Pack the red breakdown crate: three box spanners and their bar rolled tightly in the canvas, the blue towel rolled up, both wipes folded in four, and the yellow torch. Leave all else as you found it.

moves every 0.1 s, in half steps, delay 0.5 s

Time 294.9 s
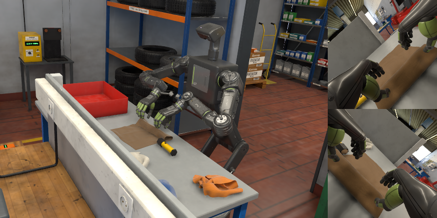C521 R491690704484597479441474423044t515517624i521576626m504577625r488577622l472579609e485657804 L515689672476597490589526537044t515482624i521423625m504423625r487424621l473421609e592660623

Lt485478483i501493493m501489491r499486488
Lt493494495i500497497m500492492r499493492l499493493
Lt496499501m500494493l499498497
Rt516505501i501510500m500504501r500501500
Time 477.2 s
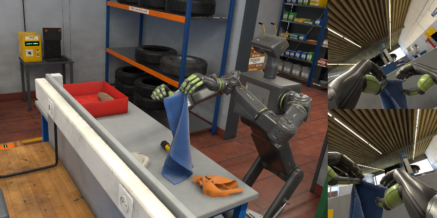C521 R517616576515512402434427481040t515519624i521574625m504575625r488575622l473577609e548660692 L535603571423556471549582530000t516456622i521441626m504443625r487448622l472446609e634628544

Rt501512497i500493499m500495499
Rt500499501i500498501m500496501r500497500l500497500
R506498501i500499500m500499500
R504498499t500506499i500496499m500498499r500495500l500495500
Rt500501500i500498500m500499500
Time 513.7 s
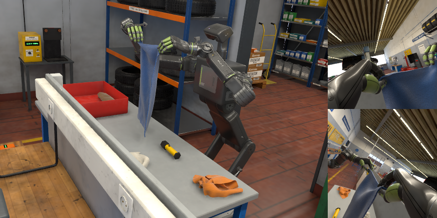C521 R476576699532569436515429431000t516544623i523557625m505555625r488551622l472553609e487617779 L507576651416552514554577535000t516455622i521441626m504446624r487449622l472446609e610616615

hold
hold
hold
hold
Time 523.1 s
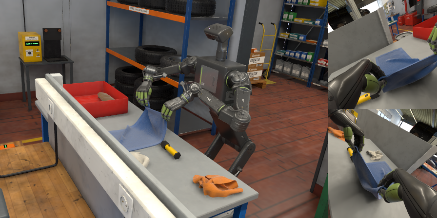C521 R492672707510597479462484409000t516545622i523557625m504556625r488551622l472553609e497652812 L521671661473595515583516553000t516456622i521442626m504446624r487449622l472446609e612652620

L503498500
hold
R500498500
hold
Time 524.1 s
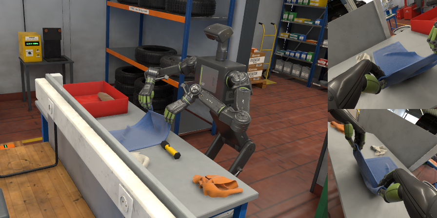C521 R495676710513598485462491408000t516545622i523557625m504556625r488551622l472553609e497653812 L525675663479596517584509553000t516456622i521442626m504446624r487449622l472446609e612653621

R443434477476502512500 L447434473489502524500
R444434476475502510500 L447434473487502526500
R447434476475502510500 L449434472487500526500
R448434478475502510500 L450436474489500524500
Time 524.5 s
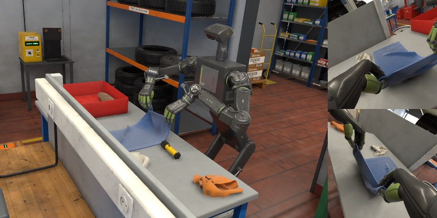C521 R495676709513598485462491408000t516545622i523557625m504556625r488551622l472553609e497653812 L525675663479596517584509553000t516456622i521442626m504446624r487449622l472446609e612653621

R447434476475502510500 L449436475489502524500e480484498
R447434476474502513500 L447434473489502527500
R449438475476502512500 L450436474489502527500
R449438475476502512500 L452436472489502524500
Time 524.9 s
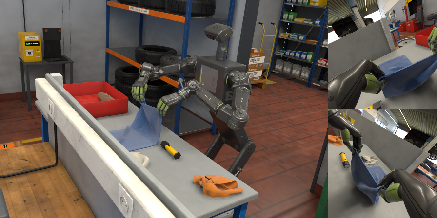C521 R482662703505594467463471412000t516545622i523557625m504556625r488551622l472553609e496650811 L512661657461592509581529551000t516456622i521442626m504446624r487449622l472446609e609650621

R449436475476502512500 L452436472489500524500
R451436475478504510500 L452438472488500523500
R454438475479506509500 L453438474489500522500
R456438474480506511500 L456438474491500520500
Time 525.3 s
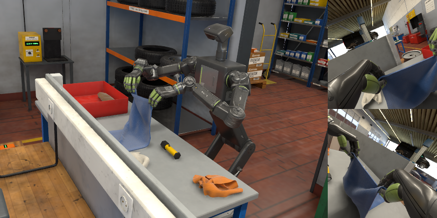C521 R469647697497586450465452420000t516545622i523557625m504556625r488551622l472553609e494650808 L499647650445583502574548546000t516456622i521442626m504446624r487449622l472446609e604647621

R457438473480506511500 L459440474490500519500e474482506
R459438474482508510500 L457438473488500517500
R459438474484508508500 L459438472490500516500
R460440473485508510500 L460440473491500518500
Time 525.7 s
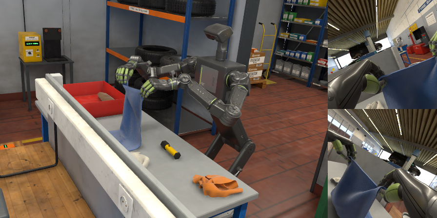C521 R457633690489576436468436430000t516545622i523557625m504556625r488551622l472553609e493649801 L487633644431573496565564541000t516455622i521441626m504446624r487449622l472446609e599646622

R462440472482508510500 L460440473491500518500
R463440473482508510500 L459440474490500516500
R467446478485508510500 L467444478490500516500
R476454483488506507500 L476454483493500513500
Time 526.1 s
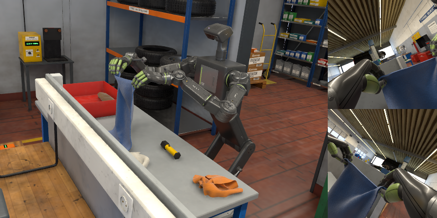C521 R448622685482567428469426440000t516545622i523557625m504556625r488551622l472553609e490647793 L478621638423564491557574536000t516455622i521441626m504446624r487449622l472446609e592642623

R492466494491504505500 L491466492495500509500
R505476503493502503500 L504478502497500505500
R520490512 L520490512e506498495
R532502520502500499500 L532502520500498500500e520506489
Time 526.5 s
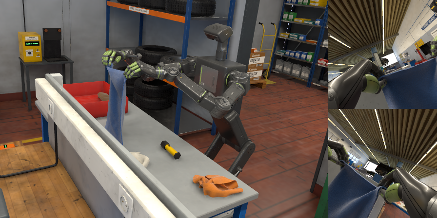C521 R438609679473556421471418451000t516545622i523557625m504556625r488551622l472553609e489643783 L468608632416553487548582530000t516455622i521441626m504446624r487449622l472446609e585638626

R540512527506498498500 L540512524503498497500e522514490
R544520529507498497500 L544520526505500493500
R543526527507496497500 L546526527505500491500
R541528526509496495500 L543530527505500491500
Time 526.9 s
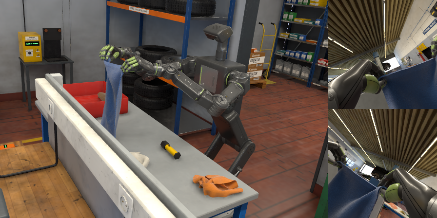C521 R435601677469549418473413458000t516545622i523557625m504556625r488551622l472553609e489641779 L465600630413547485542587526000t516455622i521441626m504446624r487449622l472446609e582636627

R541534526511496494500e506510539 L541534526507500489500
R540536524512496493500 L540534524507502489500
R525522515 L525522515505502493500
hold
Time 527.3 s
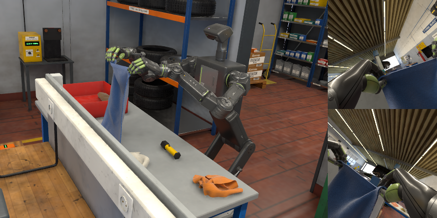C521 R442604682470552420473415455000t516545622i523557625m504556625r488551622l472553609e489644785 L472603635414549486544585528000t516455622i521441626m504446624r487449622l472446609e587638625

hold
hold
hold
hold
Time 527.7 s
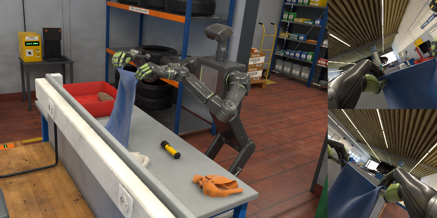C521 R452612687475560424470420448000t516545622i523557625m504556625r488551622l472553609e491647794 L482612641418556489551580532000t516455622i521441626m504446624r487449622l472446609e593641623

R507496502
hold
hold
hold
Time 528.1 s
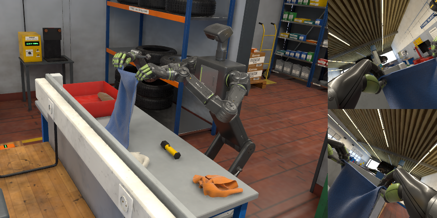C521 R452613687476560424470421447000t516545622i523557625m504556625r488551622l472553609e491648795 L482612641418557489551580533000t516455622i521441626m504446624r487449622l472446609e593641623

R519516510506498498500 L519518510502500493500
R536536522512496493500 L538538521507500487500
R543544527514496491500 L544544526510500487500
R543542527515496493500 L543542527508500488500
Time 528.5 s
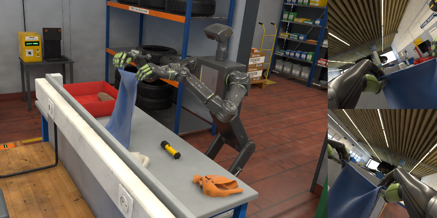C521 R452613688476560424470420447000t516545622i523557625m504556625r488551622l472553609e491648795 L482612641418557489551580533000t516455622i521441626m504446624r487449622l472446609e593641623

R541544526515496493500 L541544526507500487500e522510495
R540546524515496493500 L541544526509500485500e521506494
R540546524514496491500 L540544524509500485500e519506495
R541544526514494491500 L541546526509500485500e519510498
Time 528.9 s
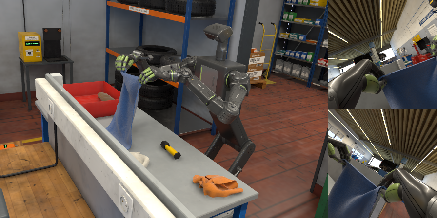C521 R457618691479565427468425442000t516545622i523557625m504556625r488551622l472553609e492649798 L487618644422562491556575535000t516455622i521441626m504446624r487449622l472446609e596643622

R541542526515494493500 L541544526510500487500e520512499
R540544524515496493500 L541544526509500485500e517512499
R539544522515498493500 L540544524507500484500e514508499
R540546524516498492500 L539544522507500484500
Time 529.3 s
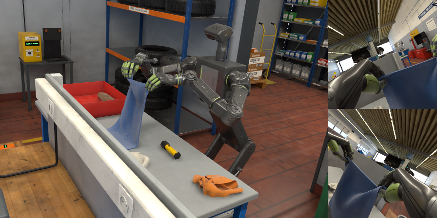C521 R466629696485573434466433434000t516545622i523557625m504556625r488551622l472553609e494650806 L496628650429570495563567540000t516455622i521441626m504446624r487449622l472446609e601645621

R539542522518498490500 L537542524509498482500
R538542521520500489500 L537542524508498481500
R538542521520500489500 L537542524506500479500
R538542521521502491500 L536542522508500478500
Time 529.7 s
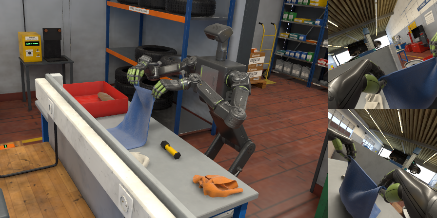C521 R475639702491581442465442426000t516545622i523557625m504556625r488551622l472553609e497651813 L505639655437577500569557544000t516455622i521442626m504446624r487449622l472446609e605648620

R538542521521502491500 L535542523508498478500
R538542521521502491500 L535542523507498477500
R538542521521502491500 L535542523507498477500
R536542519521502491500 L536542522507498477500e496502501
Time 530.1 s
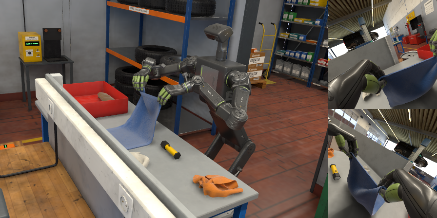C521 R483650707498588453462456419000t516545622i523557625m504556625r488551622l472553609e499651818 L513649661447585504576545548000t516456622i521442626m504446624r487449622l472446609e607650621

R536542519521502491500 L536542522508500478500
R538542518521502488500 L536542522508500478500
R536542519521502488500 L533542522508498478500
R534540519521502491500 L531540519508498478500
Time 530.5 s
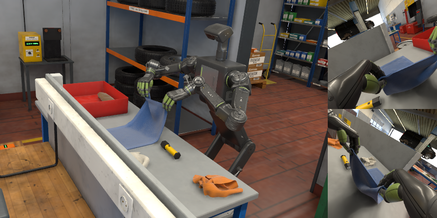C521 R492660712504594467458472414000t516545622i523557625m504556625r488551622l472553609e500650819 L521659666463592509581528551000t516456622i521442626m504446624r487449622l472446609e607652621

R530538514519502492500 L528536519508500478500
R526536513520502489500 L525534515508500478500
R523532512520502489500 L521532514506500479500
R520528509519502492500 L519530513508500481500
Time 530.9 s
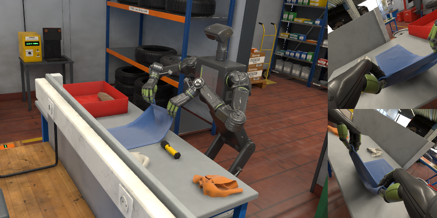C521 R500670717511598483455489412000t516545622i523557625m504556625r488551622l472553609e500651819 L529669671479597514584511553000t516456622i521442626m504446624r487449622l472446609e606653622

R520528509519504492500 L517528512508500481500
R518526509516504492500 L515526509507500484500
R509514505509502495500 L509516505504500489500
R504504502 L506504501502500496500
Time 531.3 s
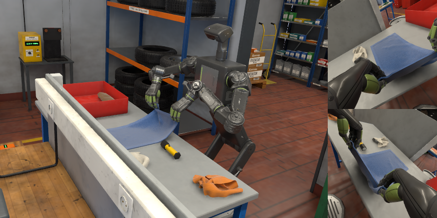C521 R506679721519598497453506412000t516545622i523557625m504556625r488551622l472553609e500653816 L535678675494598520584494554000t516456622i521442626m504446624r487449622l472446609e606656624

L503496500
hold
hold
hold
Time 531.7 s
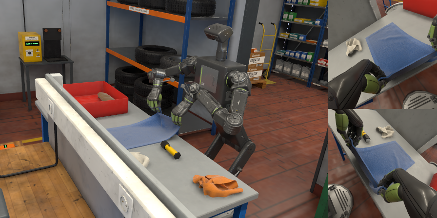C521 R510685723525596509452520415000t516545622i523557625m504556625r488551622l472553609e499656812 L539684677507596525583480553000t516456622i521442626m504446624r487449622l472446609e605658625

L500500497
R500500500
hold
hold
hold
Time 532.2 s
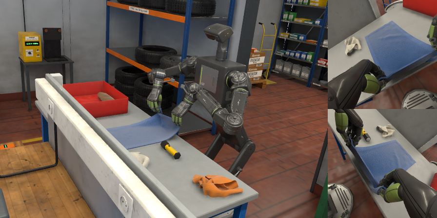C521 R510685723525596509452520415000t516545622i523557625m504556625r488551622l472553609e499656812 L539684677508596526582479553000t516456622i521442626m504446624r487449622l472446609e605659625

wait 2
R499510496511504494500 L497510497505500491500
R494522489520508489500 L491522492512500483500
R489524486521508488500 L487524487515500480500
R486522486518508488500 L484522487513500481500
R481518487515508490500 L483518488510500484500
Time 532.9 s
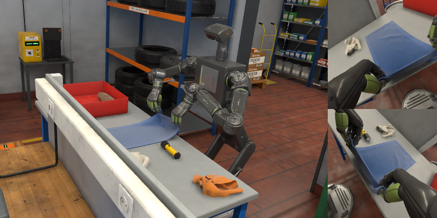C521 R509685723525596509452520415000t516545622i523557625m504556625r488551622l472553609e499656812 L539685677508596526582479553000t516456622i521442626m504446624r487449622l472446609e605659625

R481516487514506491500 L481516487507502487500
R481514487512506493500 L480514485506500488500
R480514488511506494500 L480514488507500489500
R483516488511504494500 L481516490507500489500
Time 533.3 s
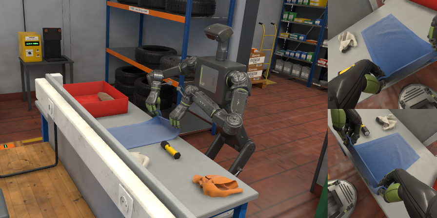C521 R508689722532593518450533420000t516545622i523557625m504556625r488551622l472553609e497657805 L537688676518593532580467551000t516456622i521442626m504446624r487449622l472446609e604659626

R483516488509502495500 L483516488506500492500
R484514490509502495500 L486516489505500493500
R484514490506504495500 L486516489504500492500e487496503
R484516490506504495500 L484516490504500492500
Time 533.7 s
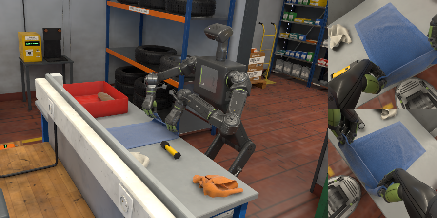C521 R504693719540588526449545427000t516545622i523557625m504556625r488551622l472553609e496658798 L533692673528588538575455548000t516456622i521442626m504446624r487449622l472446609e601660627

R485514491507502497500 L484512490503500495500
R492508496 L492506494
hold
L503498500500500500500
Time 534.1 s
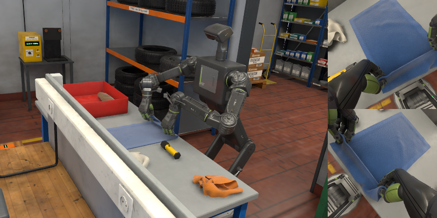C521 R500697716545584532450553432000t516546622i523557625m504556625r488551622l472553609e495659792 L529696670534584543572447545000t516456622i521442626m504446623r487449622l472446609e598660629

hold
L501498502
R500498500t503523488
R499498498496502501500t502516492i497487495m500494497r500501500l500501500 L500498500497500503500t501487495i499512496m500502500r500498500l500499500
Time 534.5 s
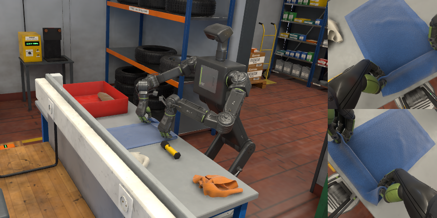C521 R497700714548581534450557435000t516546622i523557625m504556625r488551622l472553609e495659788 L526699668538581545569443544000t516456622i521442626m504446623r487449622l472446609e595660630

R500496497493502503500t500501499i497495498m500500499r500506500l500506500 L499498498497500505500t500500499i500505498m500498501r500494500l500495500
R500496497492502506500t499490502i498501500m500503500r500507500 L497498497497500505500t499509502i500500499m500495502r500493500l500493500
R500498497492502506500t500486503i499504500m500506501r500510500l500507500 L497498497495500507500t499513502i500497500m500492502r500492500l499491500
R499498498492500506500t500485503i499504500m500506501l500507500 L497498497496500508500t499513502i500496500m500492501r500493500l500493500
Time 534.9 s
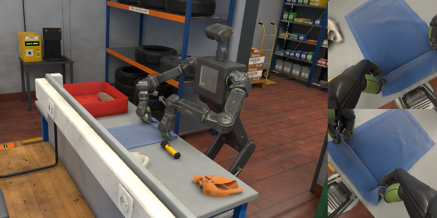C521 R497700714548581534450557435000t516546622i523557625m504556625r488551622l472553609e495659788 L526699668538581545569443544000t516456622i521442626m504446623r487449622l472446609e595660630

R499496498492500506500t500490501i500506500m500506500r500506500l500507500 L499500498496500508500t500509501i500494500m500494500r500494500l500494500
R499496496492502506500r500504500l500506500 L497498500495500507500r500495500l501496500
R499498496492502506500t500497500i500504500m500504500r500504500l500505500 L497498500497498505500t500503500i500495500m500496500r500495500l500495500
R497498497492502506500t500498500i500503500m500503500r500504500l500504500 L496498498497500505500t500503500
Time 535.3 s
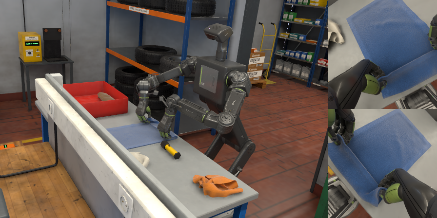C521 R496700713546583530448553433000t515543622i521558626m504557625r488555622l472557609e496659790 L525699668536583543571446545000t516458623i521442626m504444624r487444622l472442609e595660630

R499496496492502506500t500496500i500505500m500505500r500505500l500505500 L497498497495500507500t500504500i500495500m500495500r500495500l500495500
R497494497491502508500e499496511 L496496498495500509500t500504500
R493492495491504508500t500496500i500504500m500504500r500504500l500504500 L497492500495500509500t500505500i500496500m500496500r500496500l500496500
R489490493491506508500t500496500i500503500m500503500r500504500l500503500 L494488499493500511500i500497500m500497500r500497500l500497500
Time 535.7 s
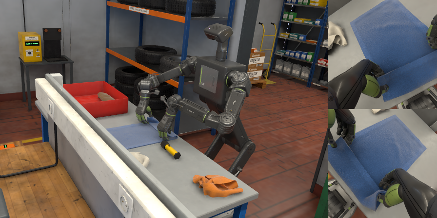C521 R496700712542588524445546430021t515529625i521564625m504564625r488564622l472566609e496660792 L524699667531586540574452547020t515471625i521436625m504436625r487436622l472434609e596660629

R488488492489506509500t500495500i500505500m500504500r500505500l500505500 L492484499492500512500t500505500i500495500m500495500r500495500l500495500
R484486490489508512500m500504500 L492482499493500513500
R481484490489508512500t500496500i500504500m500504500r500504500l500505500 L492480499493500513500t500505500i500495500m500496500r500495500l500495500
R483484488489508512500t500496500i500503500m500504500r500503500 L492480499491500515500m500497500
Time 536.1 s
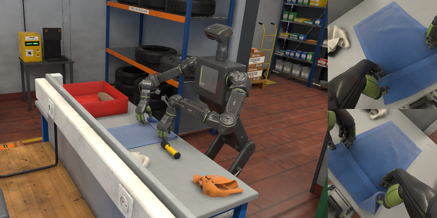C521 R494699711537591518441538429029t515525625i521569625m504569625r488569622l472571609e496660794 L522699666526589537576457548029t515475625i521431625m504431625r487431622l472429609e597660629

R481484487488510510500t500495500i500504500m500504500r500504500l501504500 L490478500491500515500t500505500i500496500m500496500r500496500l500496500
R480482488488510510500i500504500m500504500r500504500l501504500 L490478500490500513500i500496500m500496500r500496500l500496500
R480482488490508510500 L492480499490500513500i500497500r500497500
R489488493494506508500 L494488499495500509500
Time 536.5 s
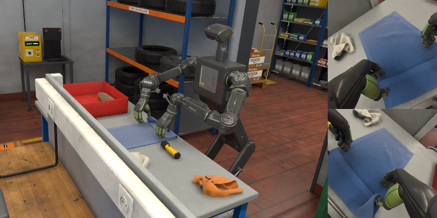C521 R490697708531595509435528429038t515520625i521574625m504574625r488574622l472576609e496660796 L520696666518593532580467551039t515480625i521426625m504426625r487426622l472424609e598660628

R499494498497502503500 L500494500
R503498500
hold
hold
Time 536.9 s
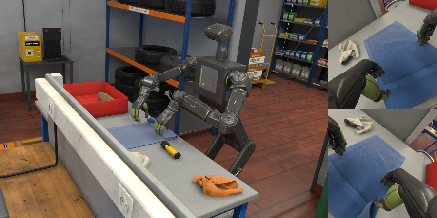C521 R486694706525597500429518432047t514516625i521578625m504578625r488578622l473581609e497660797 L518692665509596526582478552047t514484625i521422625m504422625r487422622l472419609e598659628

hold
B495498500
B485494500
B475491500
B473490500
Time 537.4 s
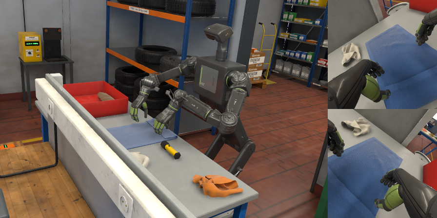C521 R484693704522598496427514433049t514515625i521579625m504579625r488580622l473582609e497660797 L517691665505597524583483553050t514485625i521421625m504421625r487420622l472418609e598659628

B482494499
hold
hold
hold
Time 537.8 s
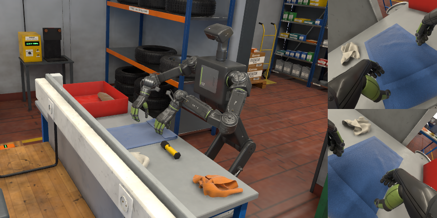C521 R487694707522597497427514433049t514515625i521579625m504579625r488580622l473582609e498660800 L519692668505597524583482553050t514485625i521421625m504421625r487420622l472418609e600659630

hold
hold
hold
hold
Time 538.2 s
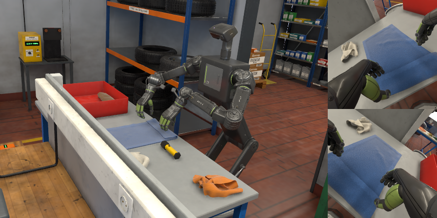C521 R492692715521598496427513433049t514515625i521579625m504579625r488580622l473582609e504660806 L524690676505597523583483553050t514485625i521421625m504421625r487420622l472418609e605659637

hold
hold
R504500499 L503500500t501501500
R523500502497504505500t501498500i500501500m500501500r500501500 L513502510497500505500i500499500m500499500r500499500
